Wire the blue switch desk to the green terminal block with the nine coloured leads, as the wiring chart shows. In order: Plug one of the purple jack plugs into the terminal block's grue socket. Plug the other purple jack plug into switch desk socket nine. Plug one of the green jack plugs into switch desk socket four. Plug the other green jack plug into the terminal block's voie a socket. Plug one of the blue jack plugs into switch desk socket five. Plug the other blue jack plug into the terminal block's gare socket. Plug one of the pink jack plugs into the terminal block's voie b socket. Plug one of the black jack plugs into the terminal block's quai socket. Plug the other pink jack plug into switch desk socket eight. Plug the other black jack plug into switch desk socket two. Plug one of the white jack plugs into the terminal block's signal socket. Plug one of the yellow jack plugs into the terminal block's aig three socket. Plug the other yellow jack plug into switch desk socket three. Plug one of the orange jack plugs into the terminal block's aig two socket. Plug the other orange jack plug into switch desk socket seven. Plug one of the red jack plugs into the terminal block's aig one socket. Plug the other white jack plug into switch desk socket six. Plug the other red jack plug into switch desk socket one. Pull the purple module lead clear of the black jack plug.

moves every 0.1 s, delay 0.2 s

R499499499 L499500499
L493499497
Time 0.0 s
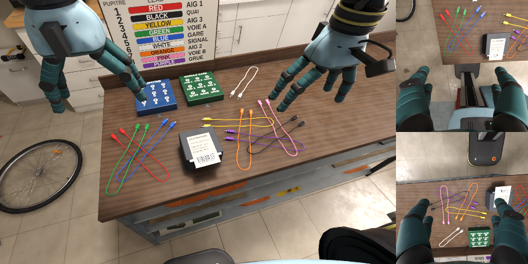C551 R557559324500600500402500479111t519434631i519566631m481566631r481434631e609509268 L458547312500600500598500522112t519566631i519434631m481434631r481566631e402507262 E488552

L484499495
L468499492
L452500488
R499499498 L438500485
L430500483e464520464
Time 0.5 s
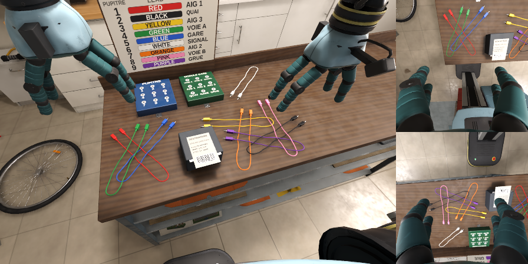C551 R557559324500600500402500479111t519434631i519566631m481566631r481434631e609508268 L454547311500600500598500522112t519566631i519434631m481434631r481566631e398508260 E488552

L430499483e468520464
L436500484e474519467
L447500487
L458500490
R501500499 L472500493
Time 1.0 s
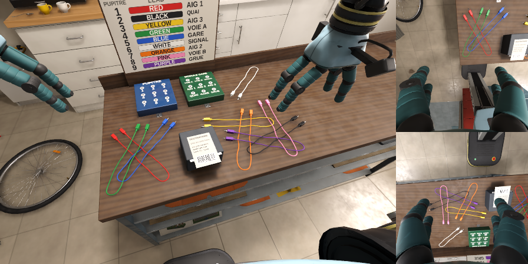C551 R557559324500600500402500479111t519434631i519566631m481566631r481434631e610509268 L427547305501600500598499522112t519566631i519434631m481434631r481566631e385517246 E488552

L485500496
hold
L499499498
hold
hold
